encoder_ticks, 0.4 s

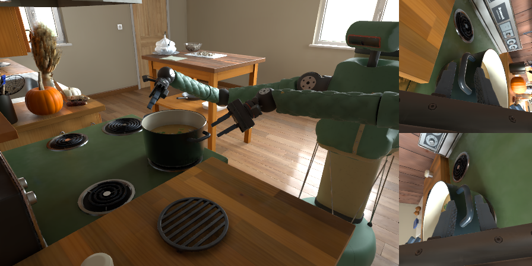R joints 30 70 -3 92 99 -58 25, 816 -671 120, 79 43 -43, 0 -71 -70, 31. L joints 105 12 -98 102 38 -59 135, 816 -276 121, 79 -43 -43, 0 -71 71, 31. Torso joints 501. Camera 1444 250 492, -65 -63 -43, -70 71 0
2387,2849,2010,3100,3171,1388,2332,31,3242,2179,934,3203,2485,1375,3588,31,501

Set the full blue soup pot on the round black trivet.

2435,2804,1959,3082,3133,1390,2331,31,3220,2141,919,3141,2467,1397,3589,31,502
